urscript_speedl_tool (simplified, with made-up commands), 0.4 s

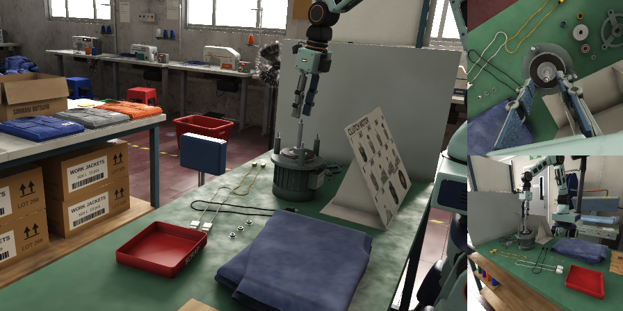R 222 241 1237, -10 99 10, 69 0 73, 44. Base. Camera 520, 1 31 95, 100 -5 0

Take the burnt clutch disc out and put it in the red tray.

speedl(in_tool([-0.014, 0.000, 0.098, 0.00, 0.00, 0.00]), a=5)
rq_move(174)
set_base([0.000, 0.000, 0.000])
